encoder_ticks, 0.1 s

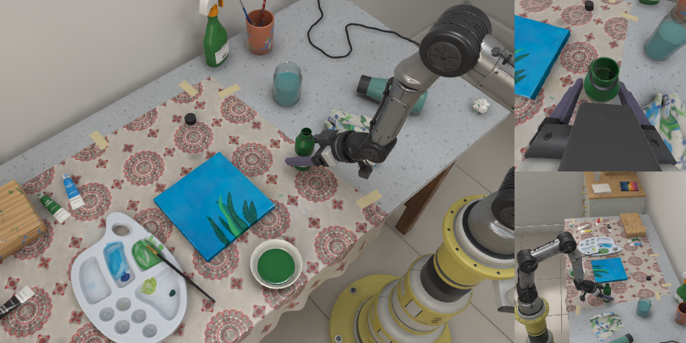R joints 30 10 56 109 0 -42 0, 380 -216 48, 63 -36 -69, -49 -87 0, 65. Camera 402 408 937, 7 -53 -85, -99 -11 -1
2384,2164,2685,3294,2048,1567,2048,65

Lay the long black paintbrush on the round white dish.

2384,2153,2683,3304,2049,1570,2048,65
